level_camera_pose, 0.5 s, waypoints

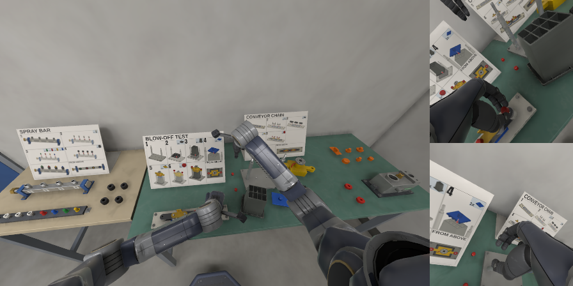R 105 498 475, 0 100 0, 22 0 97, 26, tips 15 26 124, 24 67 126, 6 67 125, -10 41 66, -22 39 59. L 17 657 279, 0 100 0, -17 0 -99, 8, tips 15 -34 124, 24 -58 125, 6 -56 125, -10 -42 57, -22 -41 52. Base. Camera 735, 0 68 74, 100 0 0
R526625369500600500522500597026t500500500i500500500m500500500r500500500l500500500 L504664320500600500483500401008t500500500i500500500m500500500r500500500l500500500 B500500500

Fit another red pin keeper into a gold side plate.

L490666320500600500471500404000t501489496i499506498m500505498l500499499
